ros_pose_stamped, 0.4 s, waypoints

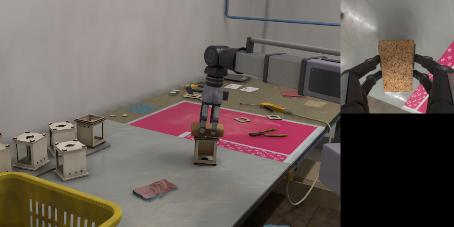R 676 314 125, 2 9 -100, 97 -26 0, 60, tips 18 -38 146, 18 38 146, -18 39 146, -18 -38 146. Camera -641 756 582, 93 -22 -29, -22 -97 3
pose: {position: {x: 0.6764, y: 0.3137, z: 0.1245}, orientation: {x: -0.793, y: -0.608, z: -0.036, w: 0.028}}
gripper: {position: 0.0605}
thumb: {thumb_x: 0.0183, thumb_y: -0.0381, thumb_z: 0.1464}
index: {index_x: 0.0184, index_y: 0.0384, index_z: 0.1464}
middle: {middle_x: -0.0184, middle_y: 0.0385, middle_z: 0.1464}
ring: {ring_x: -0.0184, ring_y: -0.0378, ring_z: 0.1464}

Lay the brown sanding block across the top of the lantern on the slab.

gripper: {position: 0.0905}
thumb: {thumb_x: 0.0183, thumb_y: -0.0539, thumb_z: 0.1464}
index: {index_x: 0.0184, index_y: 0.0537, index_z: 0.1464}
middle: {middle_x: -0.0184, middle_y: 0.0539, middle_z: 0.1464}
ring: {ring_x: -0.0184, ring_y: -0.0536, ring_z: 0.1465}
